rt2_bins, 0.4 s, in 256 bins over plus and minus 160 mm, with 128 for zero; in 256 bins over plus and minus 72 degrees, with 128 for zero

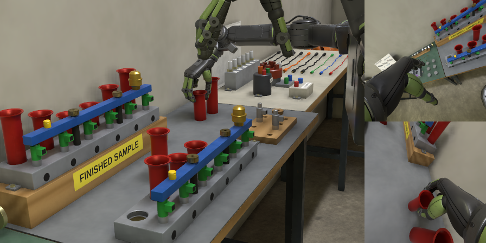R 549 -496 80, 0 1 -100, 76 66 0, 37, tips 15 18 124, 24 70 125, 6 69 125, -10 40 65, -21 39 59. L 282 381 396, 0 0 -100, -100 0 0, 96, tips 15 12 123, 21 -106 124, 4 -106 125, -13 -107 122, -28 -104 102. Base. Camera 197 1100 519, 24 -92 -30, -97 -24 -4

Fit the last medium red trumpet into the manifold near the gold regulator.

0 128 128 129 128 128 128 200 128 130 128 128 127 128 128 127 128 128 128 126 128 128 127 128 128 128 128 128 128 0 128 128 128 128 128 128 128 128 128 128 128 128 128 128 128 128 128 128
